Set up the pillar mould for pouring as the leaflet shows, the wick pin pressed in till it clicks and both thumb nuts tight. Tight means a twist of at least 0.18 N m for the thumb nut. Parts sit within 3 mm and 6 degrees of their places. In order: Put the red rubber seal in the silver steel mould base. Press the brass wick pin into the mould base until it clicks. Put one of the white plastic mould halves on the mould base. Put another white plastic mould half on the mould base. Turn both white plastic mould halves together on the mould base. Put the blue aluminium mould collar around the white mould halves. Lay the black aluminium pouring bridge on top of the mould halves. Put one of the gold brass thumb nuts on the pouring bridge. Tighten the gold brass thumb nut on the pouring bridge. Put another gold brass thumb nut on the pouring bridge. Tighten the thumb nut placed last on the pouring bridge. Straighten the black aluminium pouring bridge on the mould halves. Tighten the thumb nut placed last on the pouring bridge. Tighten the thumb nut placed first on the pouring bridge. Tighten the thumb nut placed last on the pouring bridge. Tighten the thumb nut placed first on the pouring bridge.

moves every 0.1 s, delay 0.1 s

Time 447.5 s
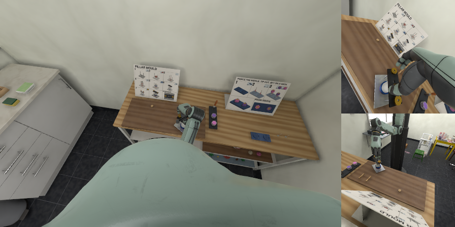C559 R525700366500600500477500597072t519510649i531602650m508601649r486548579e507665260

R504500500500518499500
R504500499500518499500
R503500499500518500500
R503500499500518500500
R504500500501518499500
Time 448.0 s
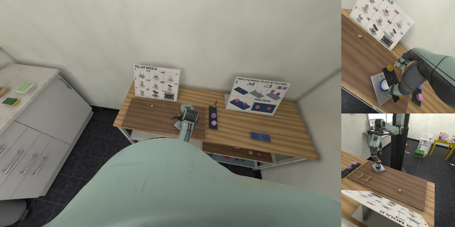C559 R528700365500600500511500599072t519510649i531602650m508601649r486548579e504666256

R504500500500517499500
R504500500500517500500
R504500500500518500500
R504500499500518499500
R503500500500517499500
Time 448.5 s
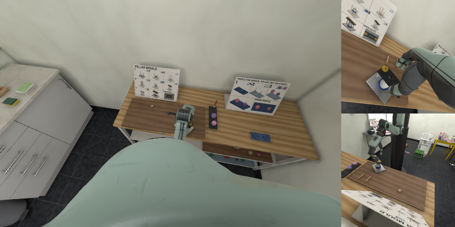C559 R530700365500600500544500590072t519510649i531602650m508601649r486548579e503666255

R503500500500516500500
R503500500500513500500
R502500499500510500500
R501500499500506500500
hold
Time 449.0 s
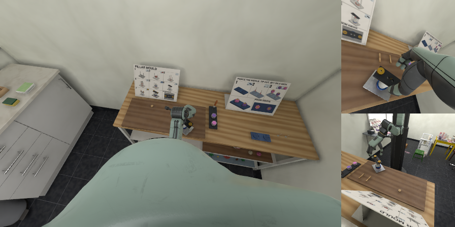C559 R532700365500600500567499574072t519510649i531602650m508601649r486548579e503666256

R500500500
hold
hold
R500502500
R499506500
R500510499
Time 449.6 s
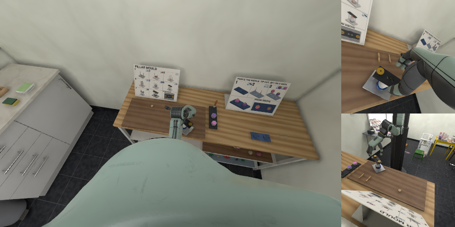C559 R532700365500600500568500573072t519510649i531602650m508601649r486548579e503666257

R500512499
R501514500
R501516501
R500516501
R500514500
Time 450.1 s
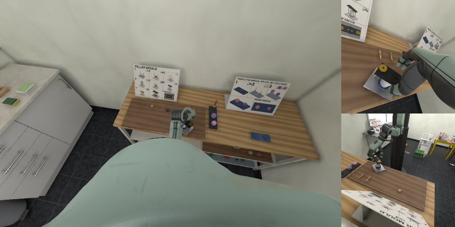C559 R532708365500600500568500573072t519510649i531602650m508601649r486548579e503666255

R500511500500501500500
R500509500
R499505500
R500502499
hold
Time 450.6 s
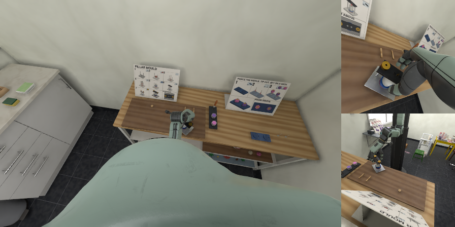C559 R532713365500600500569500573072t519510649i531602650m508601649r486548579e503666255

R500500500
Rt500502500i500499500
Rt500506500i500496500m500496500
Rt500509500i500492500m500493500
Rt500511500i500490500m500490500
Rt500511500i500489500m500489500
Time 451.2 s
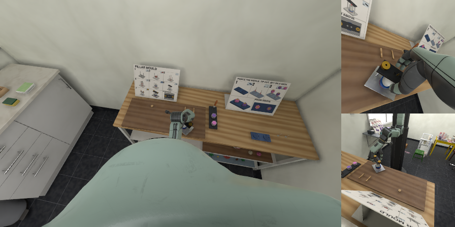C559 R532713365500600500569500572059t519517649i531596650m508596650r486548579e503666255

Rt500510500i500489500m500489500
Rt501500500i500499500m499500500
Rt501506498i500499499m500499499r500500498
Rt501513497i499497499m500497498r500500496
Ri499495499m500495498
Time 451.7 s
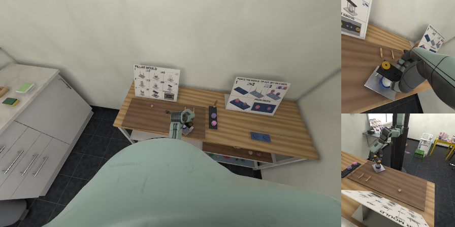C559 R532713365500600500569500573047t519523648i531589650m508590650r486548578e503666255

Rt501514498i499492499m500492499r500500496
Ri500491499r500500497
Rr500500497
Rr500501497
Rt501515498i499493499r500501497
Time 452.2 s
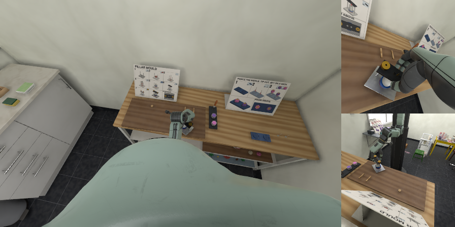C559 R532713365500600500569500572045t519524648i531588650m508588650r487548572e502666255

hold
R499500500500498500500t501515497m499493498r500501497
R499500500500497500500
R500500500500495500500
R499499500500493500500m500493498r500502499
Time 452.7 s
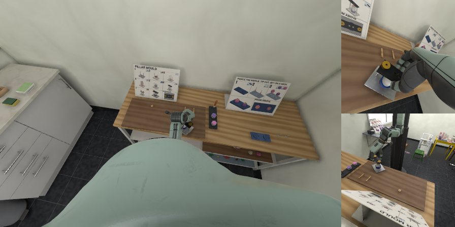C559 R532713365501600500567500575045t519524649i530588650m508588650r486550568e502666254

R499499499500492500500
R499500499500492500500
R498500500500491500500
R498499500500490500500t497514497i500490498
R497499499500490500500
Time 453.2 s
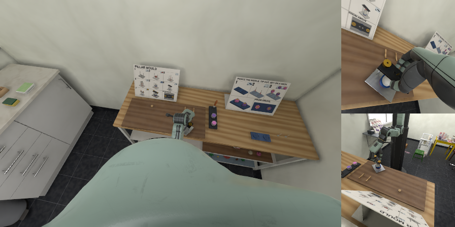C559 R531713365501600500555500584045t522525648i530590650m508588650r486552567e502666253

R497499499500490500500t495513497
R497500499500490501500
R496500499500490501500
R496500499500489500500
R497500498500489500500t494513498i501488499m501495499
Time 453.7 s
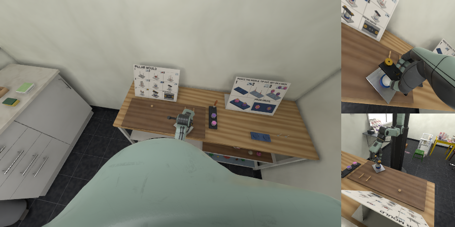C559 R531713364501600500540500592046t523525648i530593650m508587649r486552567e502666251

R497500498500489500500
R497500498500489500500t494512498i500487498
R497501498499489501500i500488498
R497501498499489501500
R497501497500489500500t492512497i501487498
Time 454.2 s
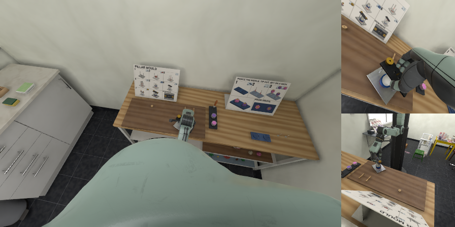C559 R531713364501600500524500597045t522525649i529594650m508586649r486552567e503666251

R497501497500490500500m499495498
R497501497499491500500
R497501498499493500500
R498501498499495500500
hold
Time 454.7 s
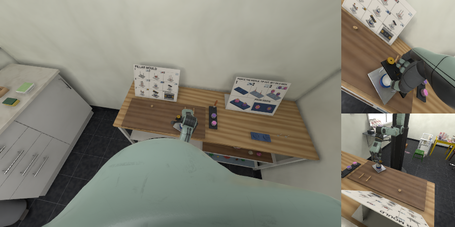C559 R530713364501600500513500599044t521526648i529594650m507584649r486552567e503666252

hold
R498500498500496500500
R498500498500494500500t492512497m501497499
R499501498500493501500
R499501498499492500500
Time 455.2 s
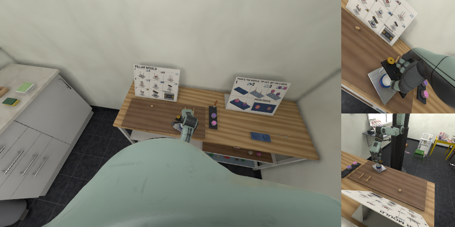C559 R530713364501600501509499600045t521526648i529594650m508584648r486552567e503666252

R499500499499491500500
R499500499500490500500
R499501499500490500500
R499500499499490500500i502486498m500498500
R499500499499491500500
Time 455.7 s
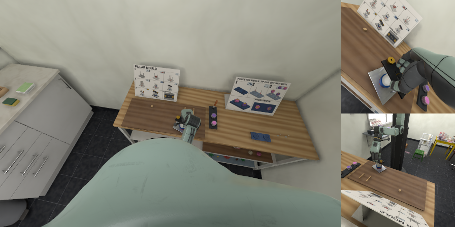C559 R530713364501600500497500600046t522524648i529595650m508584648r486552567e504666253

R499501499500491500500
R499501499500492500500
R499501499500493500500t498516497i500485498m500497499
hold
hold
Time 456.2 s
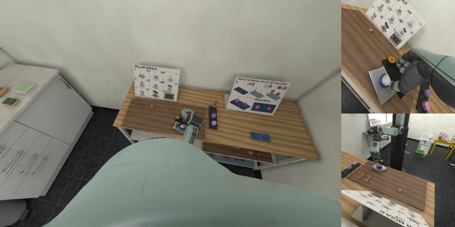C559 R530713364501600501488499599047t524523649i529596650m508584649r486552567e505666255

R499501499499496501500
R499501499499495501500
R499501499500493500500
R499501499500492500500t494516497
R498501499499492500500
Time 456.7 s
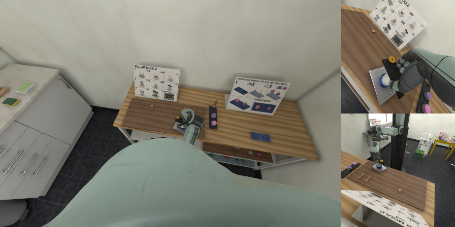C559 R530713364501600501482499598047t526523649i528596650m508583648r486552567e505666256

R498500499499491500500t491516497i502484498m500499500
R498500498500490500500
R499501499500490500500
R500501499500490500500t489516497
R500501499500490500500
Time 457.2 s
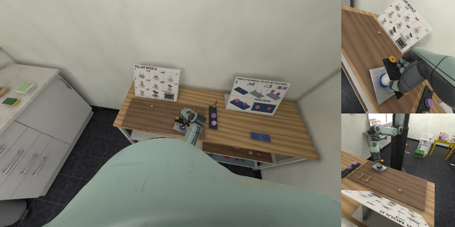C559 R530713364501600500470500596048t528523649i528596650m508583648r486552567e507665258

R500501499499490500500t487516497
R500501499499490500500
R500501500500491500500t486517496i503483498m500498499
R501501500500491500500
R501500500500492500500
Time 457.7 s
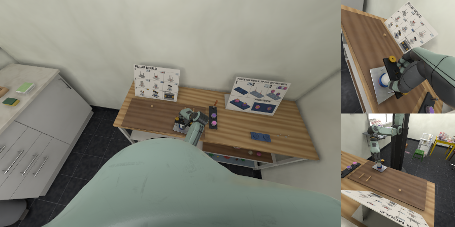C559 R530713364501600500459500591049t527521649i529597650m508582648r486552567e508665261

R500500500500493500500t495519497i501483498
hold
hold
hold
R500500500500496500500
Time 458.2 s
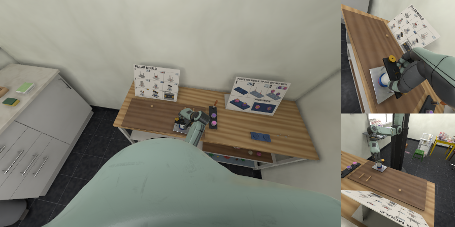C559 R530713364501600500454500589049t528521649i530597650m508582648r486552567e509665262

R500500500500495500500
R500500500500494500500
R501500501500493500500t491519497
R501501501500492500500
R501501501500492500500
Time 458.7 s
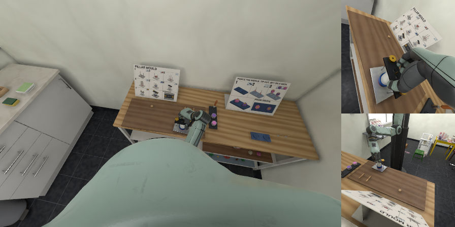C559 R530713364501600501449500586050t530521649i529597650m508581648r486552567e510664264

R501500501499491500500
R501500501499492500500t487519496
R501500501500493500500
R501500501500494500500
R501500501500495500500t486519496
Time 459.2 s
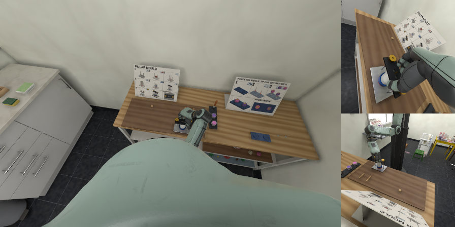C559 R531713364501600500442501582050t531521649i529597650m508581648r486552567e512664266

hold
Rt485519496
hold
Rt491514498i501487499
R500500501500499500500t497505500i500496500
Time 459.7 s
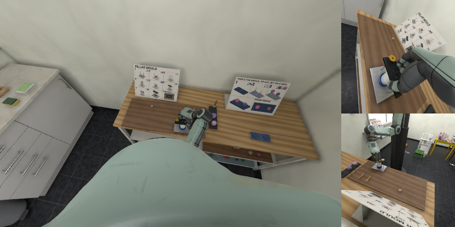C559 R531713364501600500441500581050t529521649i529597650m508581648r486552567e512664267

R499500500500501500500t501500500i500501500m500501500
R499500499500503500500t501500500
R498500499500504500500t501499500i500501500m500501500
R497500498500504500500i500501500m500501500
R497500497500504500500t500497500i500503500m500503500
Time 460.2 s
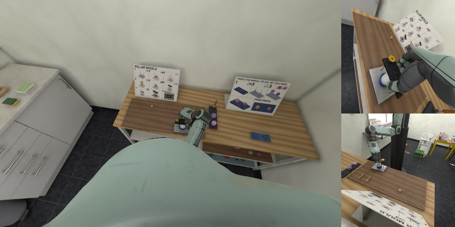C559 R530713364501600500446500584053t530519649i529599650m508583648r486552567e511664265

R497500497500503500500t497493500i500508500m500511501r500498503
R497500498500502500500t493491499i501512499m500520501r500497507
R497500499t492490500i502514499m500524501r500497508
R498499500500501500500t494490500i501511500r500499507
R499498500t496489500i501507500m500510500r500500505
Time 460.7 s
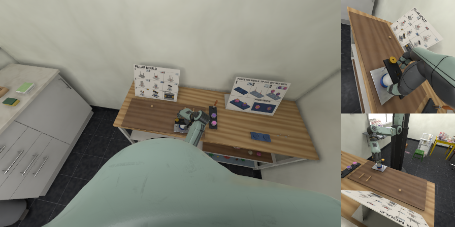C559 R529713363501600500450500587084t523508649i530614650m508607649r487549575e509665263

R500496500
R500493500i501500500r500500502
R500490500t499499500i500499500m500501501
R500487500500499500500i500498500
R500485500500498500500i500497500
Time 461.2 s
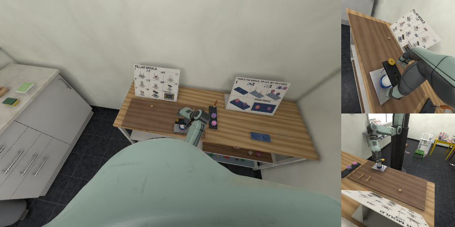C559 R529709363501600500450500587098t520499649i531618650m508614650r486549579e509665263

R499485500500496500500i500497500
R499487500500494500500
R500492500i500498500
hold
hold
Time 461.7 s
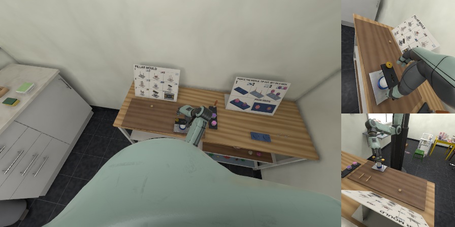C559 R528703363501600500445500583096t520499649i531614650m508614650r486549579e511664265

R498500500500497500500t500501500i500498500m500499500
R497499501500493500500t500505500i500494500m500495500
R496498501500490501500t500508500i500491500m500492500
R494498501500488501500t500510500i500490500m500490500
R493499501500486501500t500511500i500490500m500490500
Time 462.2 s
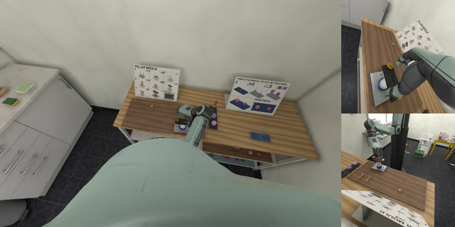C559 R527703363500600501435500576082t520505649i531606650m508607650r486549579e512664267

R492498501501484501500t500511500i500490500m500489500
R493498501501484501500t500510500i500489500m500489500
R493499501500485501500t500510500i500489500m500489500
R493500502500485500500t500509500i500489500m500489500
R493500502500484501500t500509500i500495500m500494500
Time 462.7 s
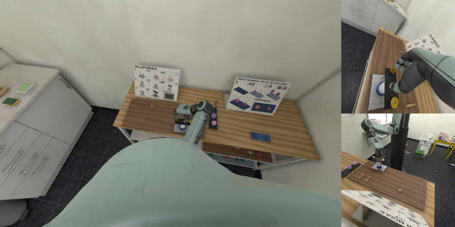C559 R523702364499600502416498554049t520521649i531589650m508590650r486549579e515662274

R493500501500484501500t500502500i500496500m500495500
R493501501500484501500t499503500
R492500501500484501500t500501499i500499500m500498499
R493500501499485501500t500506499i500497500m500496499r500500498
R494501501500486500500t500502500i500499500m500499500r500500501
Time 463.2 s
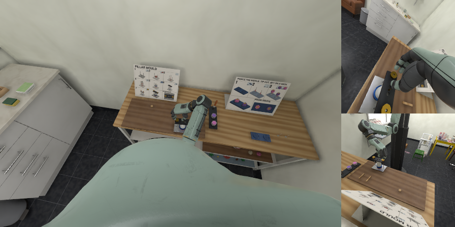C559 R518702364497600501403497526036t520528648i531583650m508583650r486549579e517659282

R494500501500487500500t500502500i500499500m500499500r500499500
R494500501500489501500t500499500i500501500m500502500r500500501
R496500501500492501500m500501500
hold
hold
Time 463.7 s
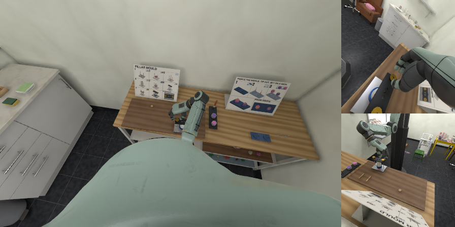C559 R516702365496600501400496505034t520530648i531582650m508583650r486548579e518656288

hold
R500502500500498500500
R500504500500496500500
R500505500500494500500
R501506500500493500500
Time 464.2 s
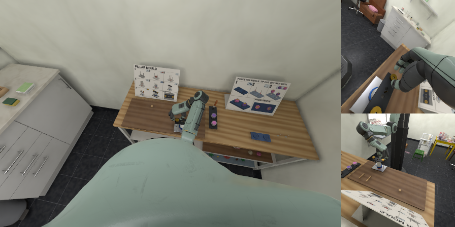C559 R516704365496600501400496501034t520529648i531582650m508583650r486549580e518656289

R501507500500493500500
R501508500500493500500
R500508500500495500500
R500507500500497500500
R501505500500498499500
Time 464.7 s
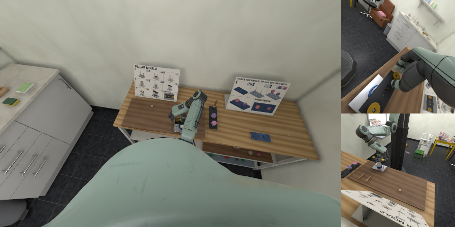C559 R516708364496600500401496490034t520529648i531583650m508583650r486549580e519654292

R500504500
hold
R500501500
Rt500500501
hold
Ri500498500m500499500
Rt500504500i500495500m500495500
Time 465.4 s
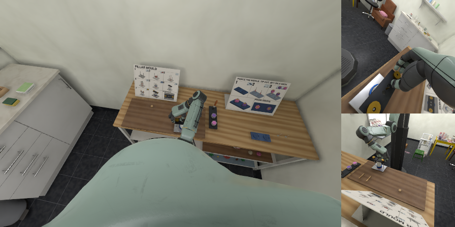C559 R516709365497600500401497488034t520530649i531582650m508583650r486549580e519654293

Rt500507500i500492500m500492500
Rt500510500i500493500m500490500
Rt500506500i500495500m500499500
Rt500506500i500501500m500501500
Rt500504498i499498499m500497498
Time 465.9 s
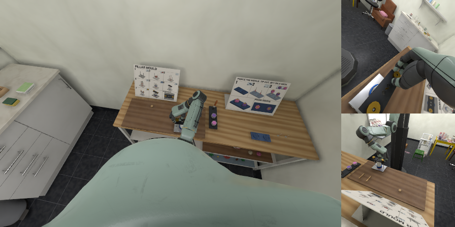C559 R516709365497600500401497488021t520536650i531575650m508577650r486549580e519654293

Rt500508497i499495498m500494498r500500497
Rt501510496i499493498m500492497r500500496
hold
Rt501510498r500500497
Rm499494498r500500497
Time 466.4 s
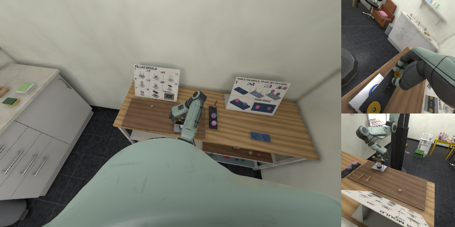C559 R516709365497600500401497488020t520537648i531575650m509576650r487549576e519654293

hold
Rr500501497
R500501500500502501500
R500501500500506501500r500501497
R500501500500510500500
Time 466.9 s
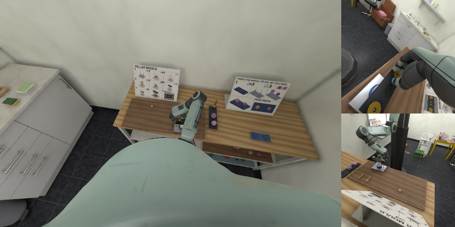C559 R516709365496600500401496490019t519537649i531575650m508576650r486550571e519654293

R500501500500514500500r500501497
R500501500500517501500
R500500500500518501500
R500501500500519500500
R500501500501519500500
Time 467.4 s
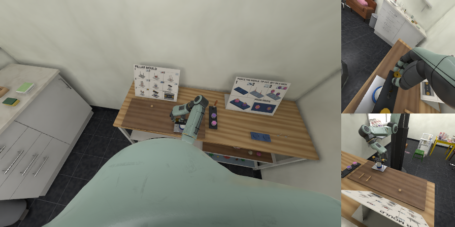C559 R516709365496600501402496519019t519537649i531575650m508576650r486551568e517657285

R500501499501519500500
R500501499500519500500
R500501500500518500500
R500501500501518500500
R500501499501519500500
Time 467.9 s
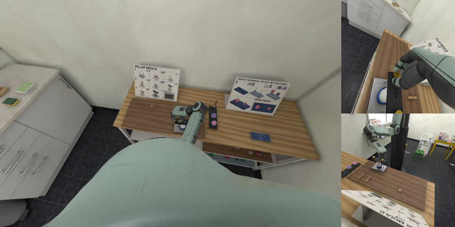C559 R516709365497600502415497552019t519537649i531575650m508576650r486551568e513662274

R500501500501519500500
R500501500500518501500
R500501499500518500500
R500501499501519500500
R500500499501519500500
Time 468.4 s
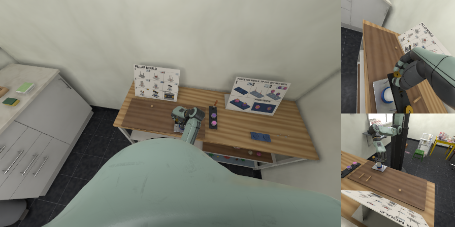C559 R516709364498600503438496579019t519537649i531575650m508576650r486551568e509664264

R500501499500518500500
R500501499500518500500
R500501499501518500500
R500501499501518500500
R500501499500519500500
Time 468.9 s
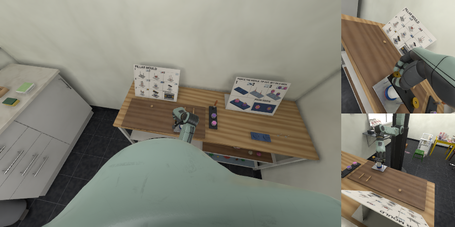C559 R516709364499600504469496595019t519537649i531575650m508576650r486551568e504666254

R500501499500519499500
R500501500501517499500
R500501500501514500500
R500501500500511500500
R500501500500508500500
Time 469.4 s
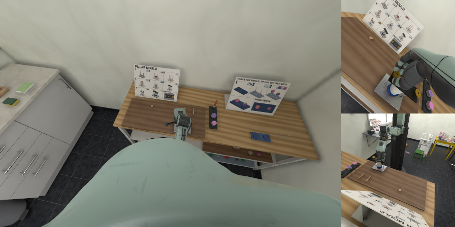C559 R516709364500600504500496600019t519537649i531575650m508576650r486551568e502666249

hold
hold
Rt503509497i499494498r500501499
hold
R500501500500501500500
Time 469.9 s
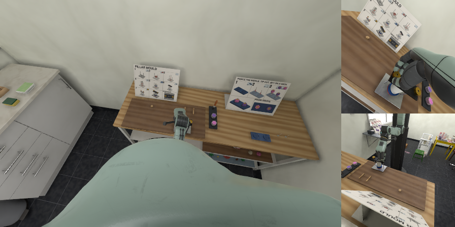C559 R516709364501600504505496600019t519537648i531575650m508576650r486551567e502666248

R500501500500503500500
R500501500500506500500
R500501500501510500500
R500501499501514499500
R500501499500517499500t501510498i499495499
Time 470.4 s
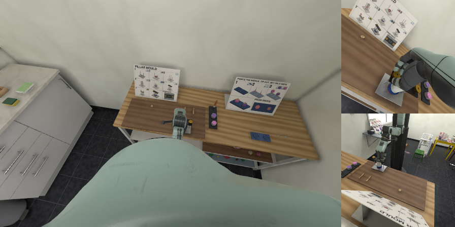C559 R516709364501600504517495598016t520539648i531574649m508574649r486552567e502666247

R499501500500518500500
R499501500500518500500
R500501500500518500500
R500501501500518500500
R500501501500518500500i499495498m500497499
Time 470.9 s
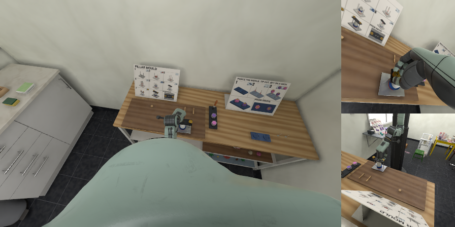C559 R516709364502600504549495587013t519541648i531574650m508573649r486552567e502666248

R500501501500518500500
R500501501500519500500
R500501501500519499500
R500501501499518499500
R500501501499518500500
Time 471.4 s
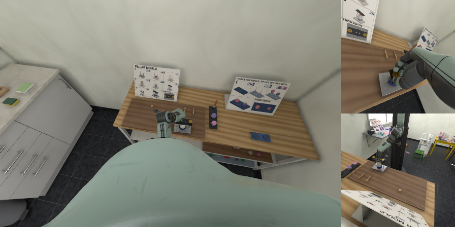C559 R516709364504600503576495565013t519540648i531573649m508572649r486552567e501666253

R500501501500519500500
R500500501500518500500
R500500501500518500500
R501500501499518500500t503508498i499496499
R501500501499518500500
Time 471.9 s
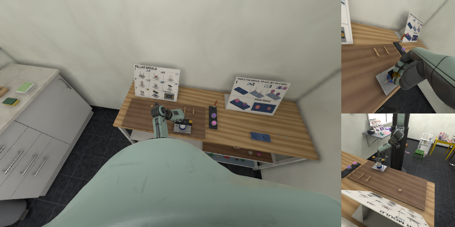C559 R516709364505600502594495534013t519540648i531573649m508572649r486552567e499665263

R501500501500519500500
R501501501500519500500
R501501501499518500500
R501500501499518500500
R501500501499517500500
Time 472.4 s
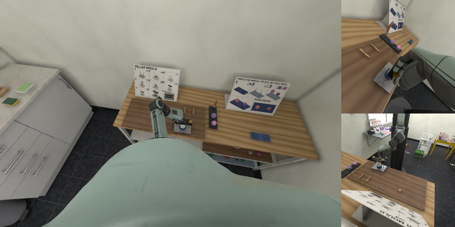C559 R516709364505600500600495499013t519540648i531573649m508572649r486552567e497662275

R501501501500515500500
R501501500500511501500
R501500500499507501500
hold
R501501500500501500500
